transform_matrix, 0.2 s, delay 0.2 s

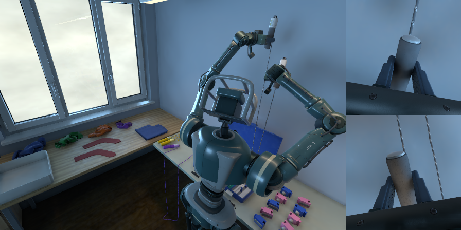R 470 -5 806, 90 24 -36, -26 96 -1, 30. L 516 112 1006, 97 -25 -5, 25 97 0, 30. Base. Camera -578 -407 1064, 55 71 -44, 79 -61 -1
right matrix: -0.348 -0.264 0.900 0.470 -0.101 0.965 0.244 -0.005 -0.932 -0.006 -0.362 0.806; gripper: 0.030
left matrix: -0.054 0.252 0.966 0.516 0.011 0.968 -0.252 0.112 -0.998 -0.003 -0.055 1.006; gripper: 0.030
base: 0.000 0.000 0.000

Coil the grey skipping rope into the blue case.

right matrix: -0.431 -0.263 0.863 0.461 -0.118 0.965 0.235 -0.004 -0.894 0.000 -0.447 0.756; gripper: 0.000
left matrix: -0.053 0.253 0.966 0.514 0.011 0.968 -0.252 0.108 -0.999 -0.002 -0.054 1.006; gripper: 0.000
